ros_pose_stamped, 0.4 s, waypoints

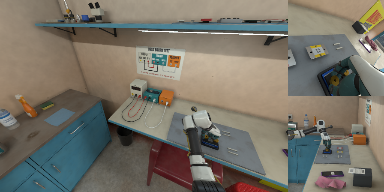R 524 -376 49, 1 1 -100, 18 -98 -1, 18, tips 15 30 124, 24 63 125, 6 63 125, -10 42 56, -22 42 51. Base. Camera 84 1 653, 82 3 -57, 4 -100 0
pose: {position: {x: 0.5244, y: -0.3755, z: 0.0490}, orientation: {x: -0.996, y: -0.090, z: -0.004, w: 0.006}}
gripper: {position: 0.0182}
thumb: {thumb_x: 0.0154, thumb_y: 0.0297, thumb_z: 0.1243}
index: {index_x: 0.0237, index_y: 0.0632, index_z: 0.1246}
middle: {middle_x: 0.0060, middle_y: 0.0627, middle_z: 0.1253}
ring: {ring_x: -0.0099, ring_y: 0.0423, ring_z: 0.0560}
little: {little_x: -0.0219, little_y: 0.0417, little_z: 0.0506}
base: {forward: 0.0000, left: 0.0000, turn_left: 0.000}

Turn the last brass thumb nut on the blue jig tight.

pose: {position: {x: 0.5249, y: -0.3768, z: 0.0500}, orientation: {x: -0.948, y: 0.317, z: 0.001, w: -0.001}}
gripper: {position: 0.0036}
thumb: {thumb_x: 0.0170, thumb_y: 0.0427, thumb_z: 0.1199}
index: {index_x: 0.0227, index_y: 0.0592, index_z: 0.1236}
middle: {middle_x: 0.0060, middle_y: 0.0547, middle_z: 0.1223}
ring: {ring_x: -0.0100, ring_y: 0.0426, ring_z: 0.0560}
little: {little_x: -0.0215, little_y: 0.0417, little_z: 0.0505}
